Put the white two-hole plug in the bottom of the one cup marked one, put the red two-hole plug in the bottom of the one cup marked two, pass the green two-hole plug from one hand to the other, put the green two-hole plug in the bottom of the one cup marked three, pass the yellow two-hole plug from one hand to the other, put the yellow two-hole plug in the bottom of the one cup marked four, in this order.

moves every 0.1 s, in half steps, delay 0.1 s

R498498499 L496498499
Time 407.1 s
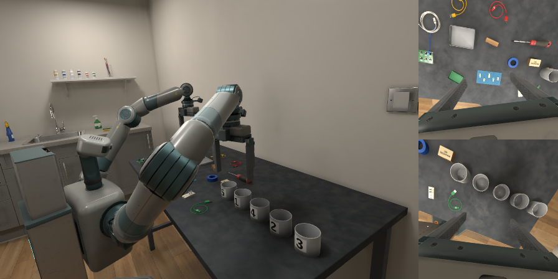C513 R516575425500600500571500430128e476541358 L470567552500600500571500430128e391528540

R498494499 L496496499
R498486499e501490502 L498488499e504492499
R496474501e501476502 L498476501e504480501
R496460501e502462501 L498462501e504464501
R496450499e502452501 L496448501e504456501
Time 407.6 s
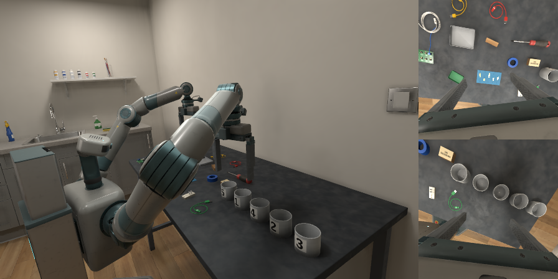C513 R516573425500600500571500430128e475539358 L470565552500600500571500430128e391527539

R496438499e501444504 L496438499e509452498
R498434499e500442506 L496434499e511452497
R498436501e500444506 L496438499e509452496
R498440501e503446505 L498442501e507452498
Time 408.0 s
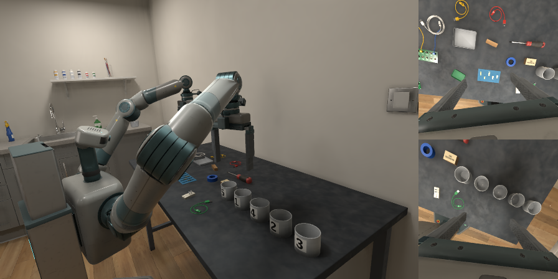C513 R516564425500600500571500430128e475530358 L470556552500600500571500430128e391519539

R496444501e501448502 L498444499e506450500
R496444499e502446501 L498444499e506450500
R496442499e502446501 L496444499e504448499
R498444499e504446501 L496446499e504448501
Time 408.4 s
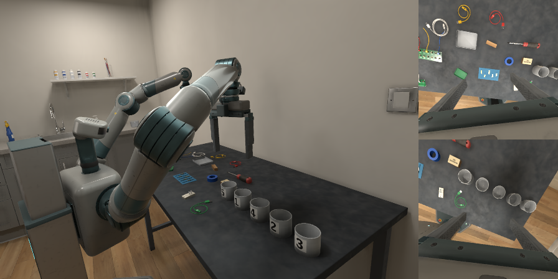C513 R516554425500600500571500430128e475521359 L470546552500600500571500430128e392510539

R498444499e504446501 L496446499e504448501
R498446501e504446501 L496446501e504448501
R498444501e502446501 L496444501e504448499
R496442501e501446502 L496442501e506450500
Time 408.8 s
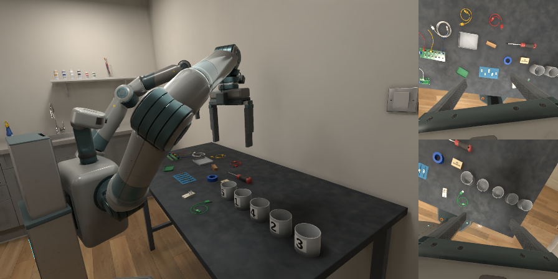C513 R516545425500600500571500430128e475512359 L470537552500600500571500430128e391501539

R496444499e501446502 L496444499e506450500
R496444499e502448501 L498446499e506450500
R498444499e504446501 L498446499e504448499
R498442499e504446501 L498444499e504448499
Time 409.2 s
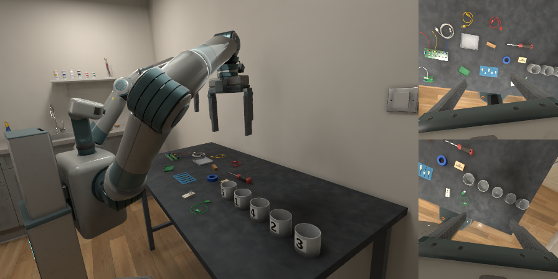C513 R516536425500600500571500430128e475503359 L470528552500600500571500430128e391491539

R496446499e504446501 L496446499e504448501
R496454501e504450499 L496454501e499448504
R496466501e505460497 L496466501e499456504
R496478501 L496478501
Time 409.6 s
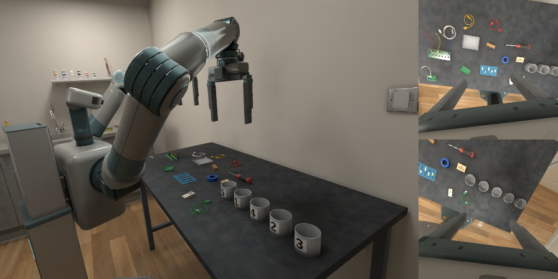C513 R516527425500600500571500430128e475494358 L470520552500600500571500430128e391482539

hold
R498494499
R498496499
hold
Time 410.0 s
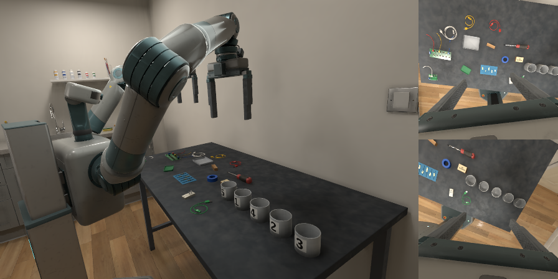C513 R516525425500600500571500430128e476491358 L470517552500600500571500430128e391478540

hold
B501499498
B505494489
B511486474
B516478460
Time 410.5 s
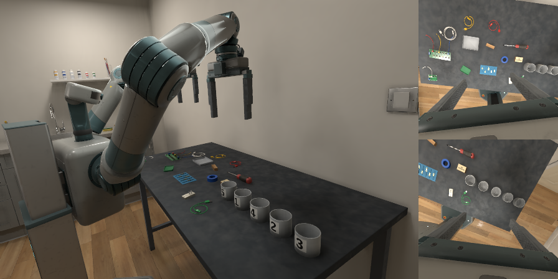C513 R516524423500600500570500429128e476491356 L472517551500600500570500429128e393478539

B521471447
B525465437
B528461431
B528460428
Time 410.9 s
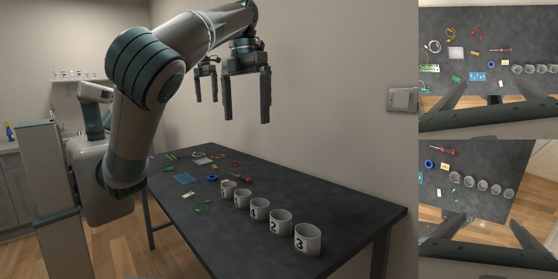C513 R526525398500600500559500419128e475491338 L502517531500600500559500419128e422479531

B528460428
B526463432
B523467439
L493498504 B520473450
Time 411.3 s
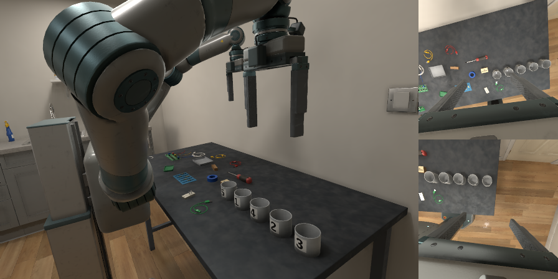C513 R533525361500600500540501408128e470491313 L537517495499600500540500408128e458478513

B515480463
B509488477
hold
hold
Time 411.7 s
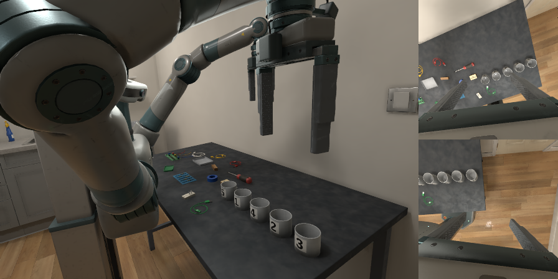C513 R533525340500600501529501404128e465490300 L553517473499600500529501404128e476478501

hold
hold
hold
hold
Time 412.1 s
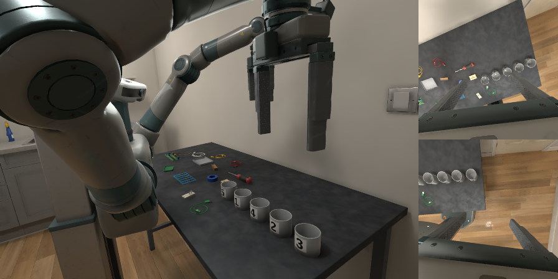C513 R532524341500600500529500404128e465490300 L552517474500600500529500404128e477478501

hold
hold
hold
hold
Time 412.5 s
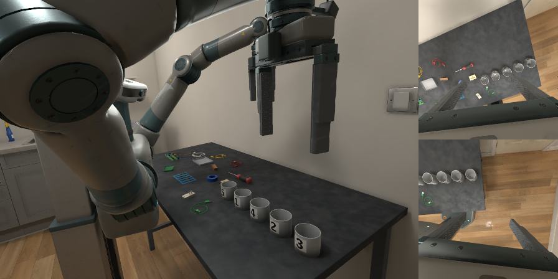C513 R532525340500600500529500404128e465491300 L553517473500600500529500404128e477478500

hold
L488506522500498500489
L476516545500496500478e482496561
L459528584500494500500e459488601
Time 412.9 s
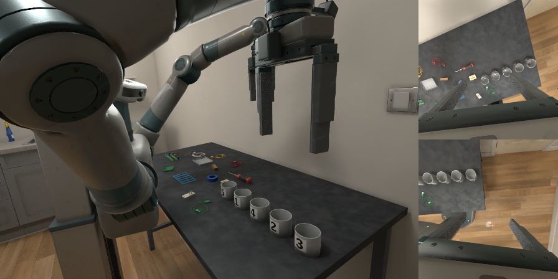C513 R533525340500600500529500404128e465491300 L552517474500600500529500404117e477478501

L446540614500492500489e443488624
L437550632500490500500e436500644
L431556637498488499490
L433560638498490499500
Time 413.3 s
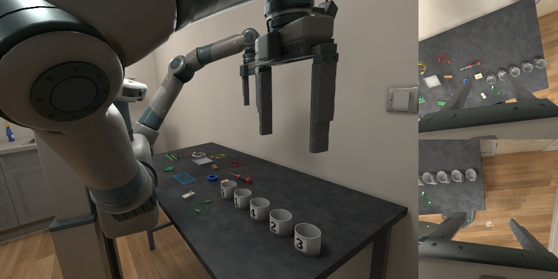C513 R532525340500600500529500404128e465490300 L545524490500600500534500406095e468476521

L433562638500490500489e437536641
L433564638500490500500
L433564638500488500489
L433566638500488500500e437562622
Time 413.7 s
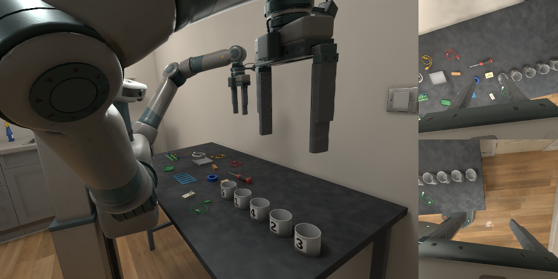C513 R532525340500600500529500404128e465491300 L534534513500600500539500408074e456481545

L434568636500488500489e437568616
L436570636501488502500e435570605
L436572636501488502490e430568593
L436574634501490502500e433582592
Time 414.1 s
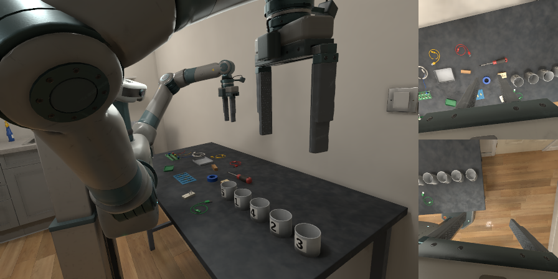C513 R532525340500600500529500404128e465491300 L524546536501600500546499411052e444491566

L434574634500490500489e431590590
L436576634500490500500
L436576634500488500489
L437578632502488501500e429580558
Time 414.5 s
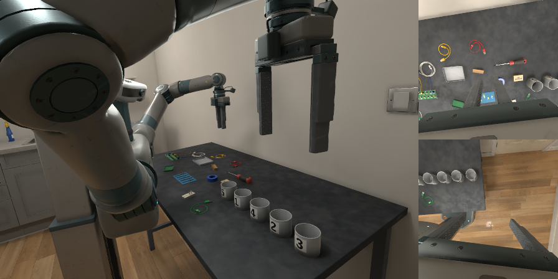C513 R532525340500600500529500404128e465491300 L513559559500600499551499414031e432506581

L437578630502488501500e433586553
L438578628502488501500e437596550
L437578630502488501500e439594542
L437580630502488501500e441586534
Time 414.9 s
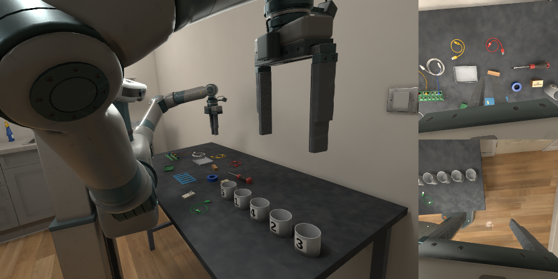C513 R532525340500600500529500404128e465491300 L503572581500600499557499418020e420521591

L437580630502490501500
L440580629502490501500
L440582629502488501500
L440582629502488501500
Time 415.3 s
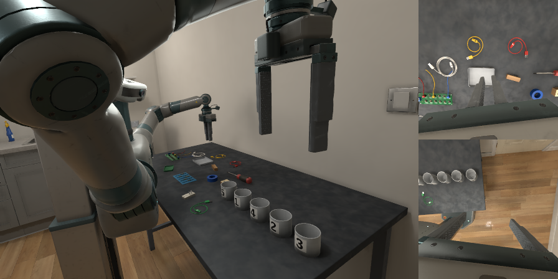C513 R532525341500600500529500404128e465491300 L493586604500600499562499422020e410535596

L440582629502488501500
L440582627502488501500e475558508
L441578623502490501500
L450564603502492499500
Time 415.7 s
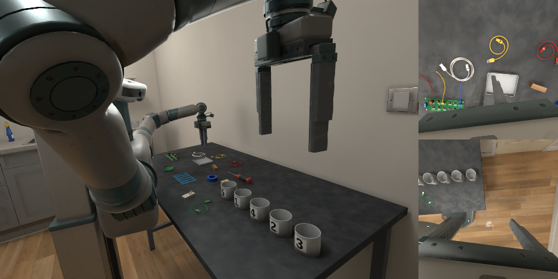C513 R532525341500600500529500404128e465491300 L483600625500600499567499426020e404546598

L463548577502494499500
L478526544504496499500
hold
hold
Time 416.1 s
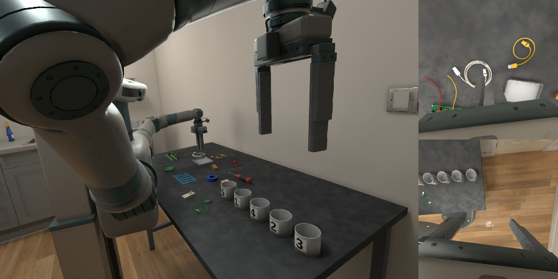C513 R532525341500600500529500404128e465491300 L476610640500600499570499429020e402550599

L500496500
hold
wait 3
L499494498
hold
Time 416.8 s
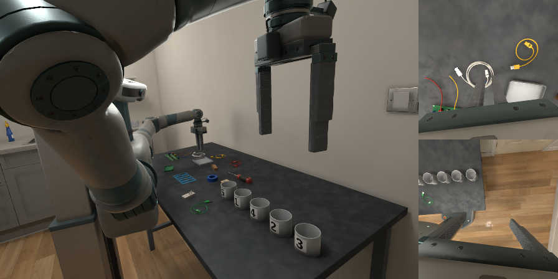C513 R532525341500600500529500404128e465491300 L476610641500600500571500429020e402551599

hold
L499496498
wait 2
L498512499
L496528501
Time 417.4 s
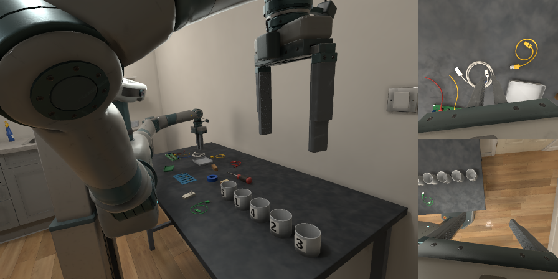C513 R532525341500600500529500404128e465491300 L476610641500600500571500429020e402551599

L493548502
L495558503498498499500
L496550501
L498534499
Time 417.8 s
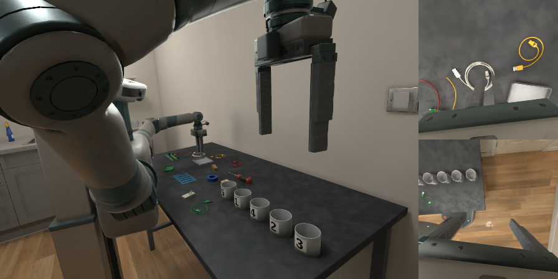C513 R532525341500600500529500404128e465491300 L475617641500600500571500429020e402553599

hold
hold
hold
hold
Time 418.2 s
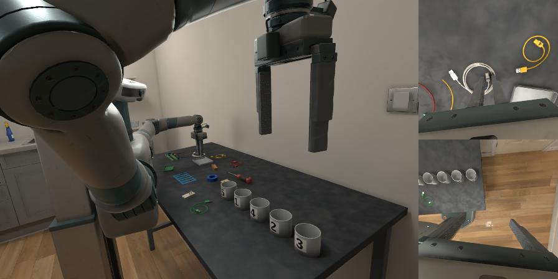C513 R532525341500600500529500404128e465491300 L475621642500600500571499430020e401554599

L499502498500500500480
hold
hold
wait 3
L501488496
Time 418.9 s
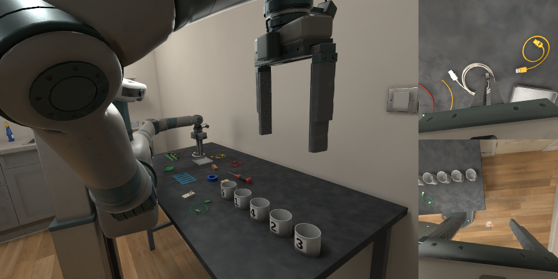C513 R532525341500600500529500404128e465491300 L475621641501600500571499430010e401554599

L506468493
L514434487501502502500
L522400479502502501500
L530370473
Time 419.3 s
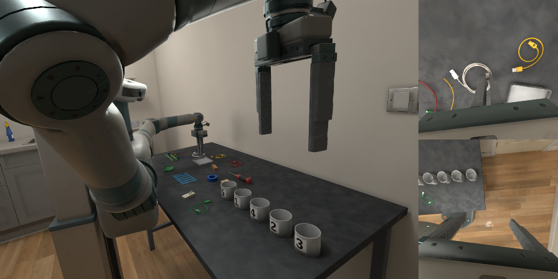C513 R532525341500600500529500404128e465491300 L477615640500600500571500430010e402553599

L535350470502502499500
L539338469503502495500
L539334469508502494500
L541332469511502488500e531430485
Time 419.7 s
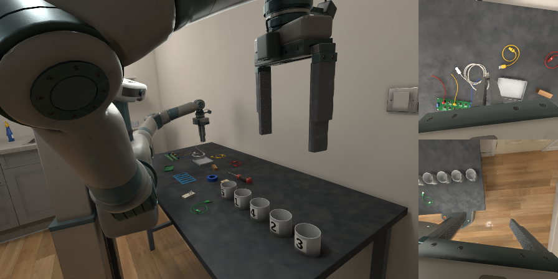C513 R532525341500600500529500404128e465491300 L483590636502600501570499429010e407545598

L542330472517500484500
L544330472520498478500
L544330474525498476500
L546330475528498472500
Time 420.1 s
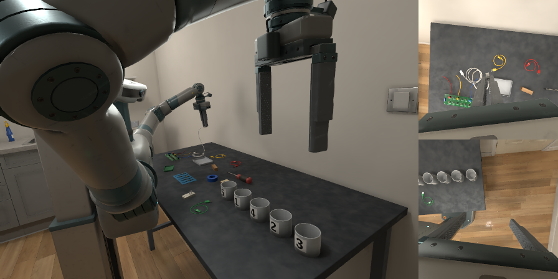C513 R532525341500600500529500404128e465491300 L490562631512599511570499429010e411534596

L546330475532496471500
L548330473533496467500e508436477
L549330469536496466500e507434475
L553332462536496466500e509432471
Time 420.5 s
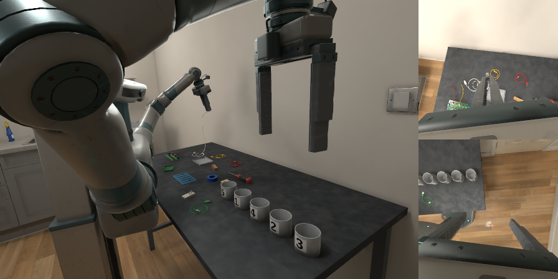C513 R532525341500600500529500404128e465491300 L499534627528592529572500430010e413524592

L558336453536496466500e516436469
L563344440533496467500e526432465
L568354429530496471500e533432461
L572366413527498474500e541430455
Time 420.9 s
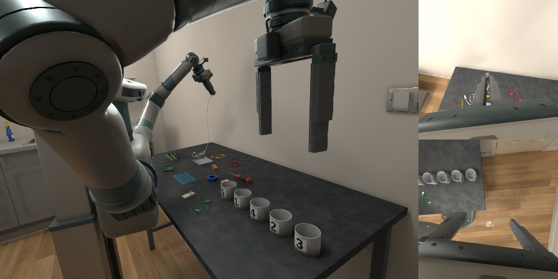C513 R532525341500600500529500404128e465491300 L509507619543577547574500432010e416513587

L578380400524500477500e548430451
L581396387520500480500e556430444
L586412378517500484500e563432440
L586430369513502489500e569434435
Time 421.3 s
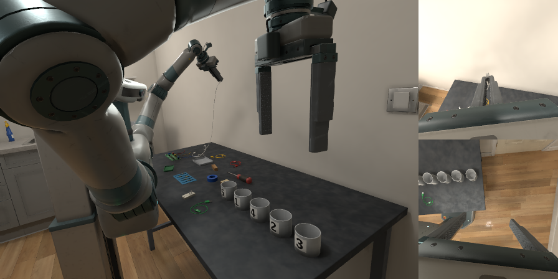C513 R532525341500600500529500404128e465491300 L522487603551564557574500433010e423501579

L587446364510502492500e574440430
L586460359506504493500e575444425
L585472355503504495500
L582484350
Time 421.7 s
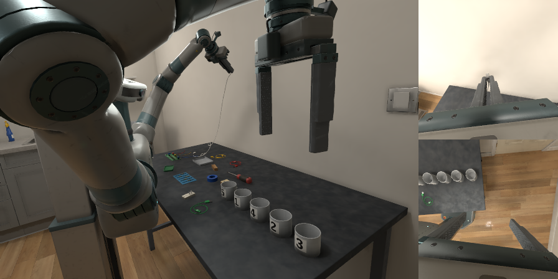C513 R532525340500600500529500404128e465491300 L537479580555559560574500432010e435490567

L579494347501504498500
L573506345500504500500
L569516344498506501500
L561530344495506505500
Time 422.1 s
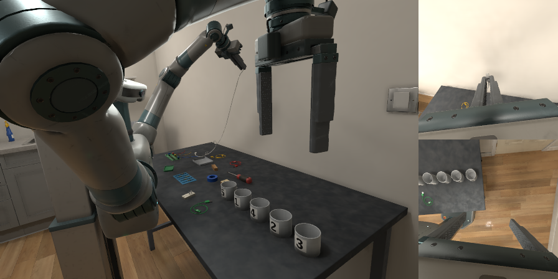C513 R532525340500600500529500404128e465491300 L551478554556558559572500431010e448483553

L553540342492506506500
L543556344489506510500e566490420
L534568346489508512500e563496425
L522584351486508515500e560504435
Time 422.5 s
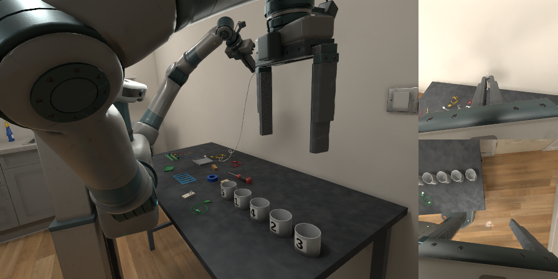C513 R533525340500600500529500404128e465491300 L560485527556563555570500429010e461480539

L513596357481508518500e560514443
L500608364478508521500e552514452
L491618369477510525500e540512457
L478626377474512528500e539516469
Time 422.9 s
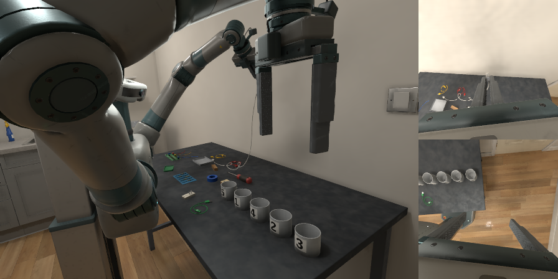C513 R533525340500600500529500404128e465491300 L563502503551573545567500426010e470481529

L468634384473512532500e544528482
L457642396471510534500e550540499
L451646403470510536500e554550508
L445650411472510536500e554558516
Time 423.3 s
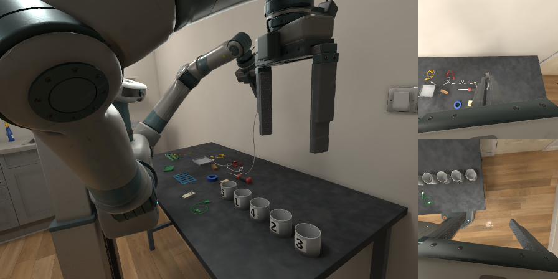C513 R532525340500600500529500404128e465491300 L558525483539587531562500422010e476484525

L439650418472512536500e555564520
L435652425474512535500e554568524
L431652432474510535500e553574526
L429652438477510531500e551576526
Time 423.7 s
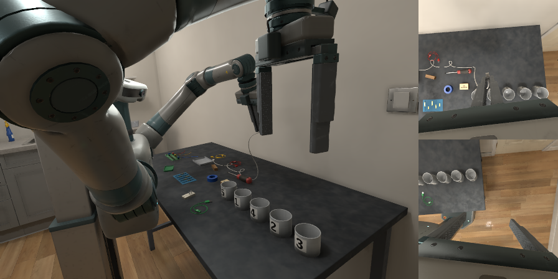C513 R532525340500600500529500404128e465491300 L549550469522596515557500418010e485494528

L428652444480510530500e555590527
L427652448483508525500e554594522
L426648452486508521500e549590517
L430636459490506514500
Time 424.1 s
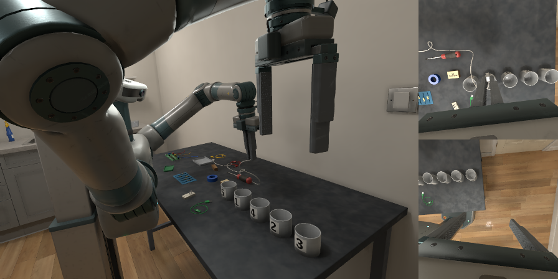C513 R532525340500600500529500404128e465491300 L537577459506600504552500415010e494507532

L438620467493504511500
L452592477
L465564485497502503500
L480534491498502501500
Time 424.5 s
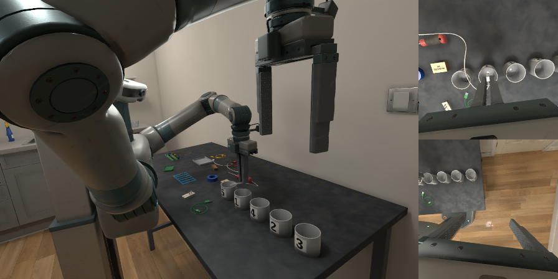C513 R532525340500600500529500404128e465491300 L528596454501600501551500414010e500518533

hold
hold
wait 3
L497498503
L497500505
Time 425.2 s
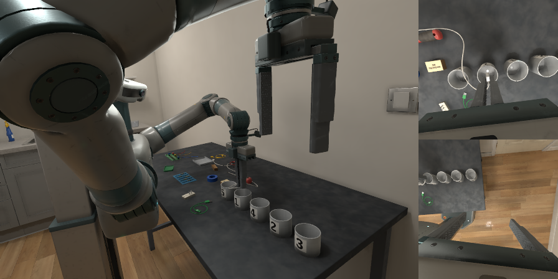C513 R532525340500600500529500404128e465491300 L526599453500600500550500413010e501521533

hold
hold
hold
hold
L498510501500496500500
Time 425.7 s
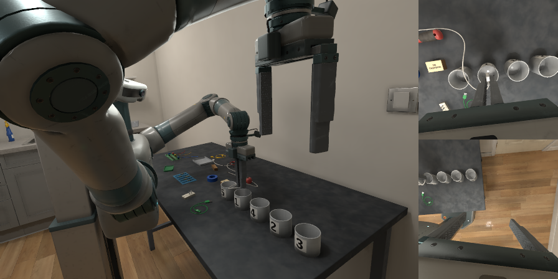C513 R532525340500600500529500404128e465491300 L526599453500600500550500413010e501521534

L499524502500488500500
L499540502500470500500
L500546500500450500500e506506491
L498544499500434500500
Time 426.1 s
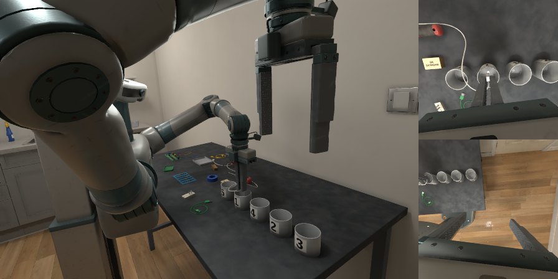C513 R532525340500600500529500404128e465491300 L526604453500600500559500419010e501523534

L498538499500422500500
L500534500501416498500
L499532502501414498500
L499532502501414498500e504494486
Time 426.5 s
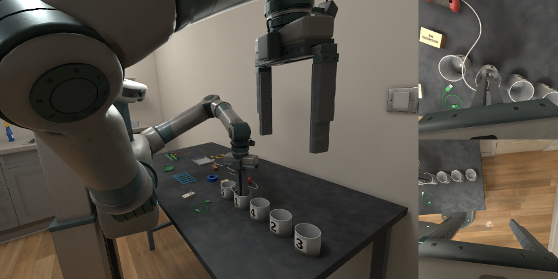C513 R532525340500600500529500404128e465491300 L526611453500600500588500452010e502522532

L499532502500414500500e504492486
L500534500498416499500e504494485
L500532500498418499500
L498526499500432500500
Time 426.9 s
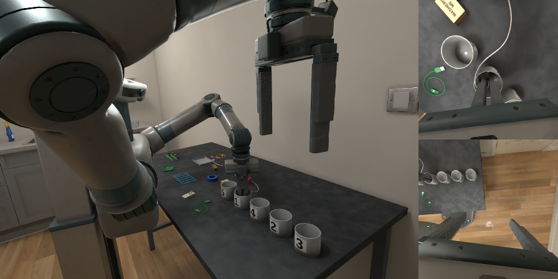C513 R532525340500600500529500404128e465491300 L527617453500600500600500500010e502521530

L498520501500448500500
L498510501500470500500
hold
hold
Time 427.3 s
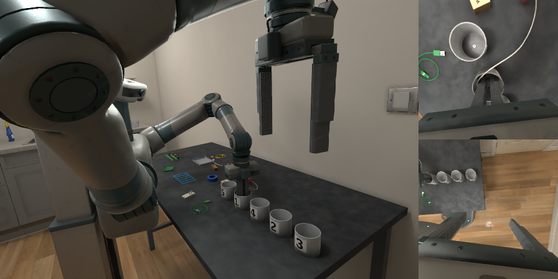C513 R532525340500600500529500404128e465491300 L527620453500600500596500529010e503520528

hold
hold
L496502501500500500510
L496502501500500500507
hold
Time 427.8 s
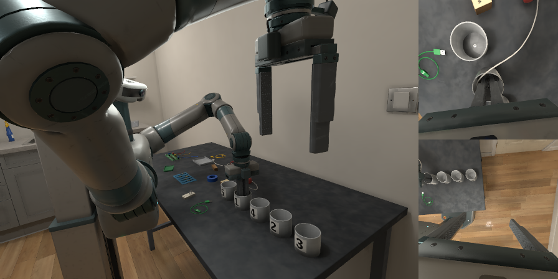C513 R532525340500600500529500404128e465491300 L527620453500600500595500530012e503520528

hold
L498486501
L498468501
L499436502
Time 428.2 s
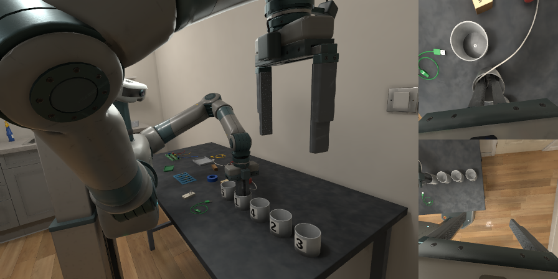C513 R532525340500600500529500404128e465491300 L527620453500600500595500530017e503520528

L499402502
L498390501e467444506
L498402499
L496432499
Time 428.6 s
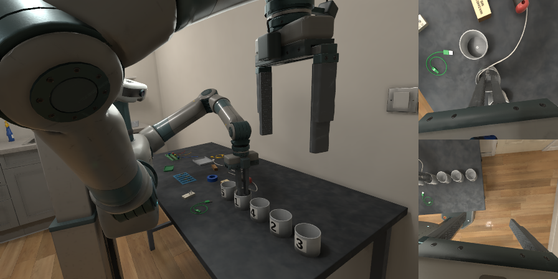C513 R532525340500600500529500404128e465491300 L527607453500600500595500530017e499514529

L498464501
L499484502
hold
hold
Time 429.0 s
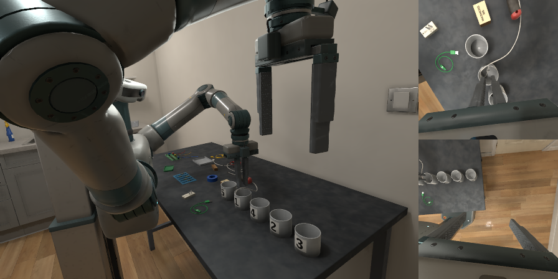C513 R532525340500600500529500404128e465491300 L527598453500600500596500530017e496509529

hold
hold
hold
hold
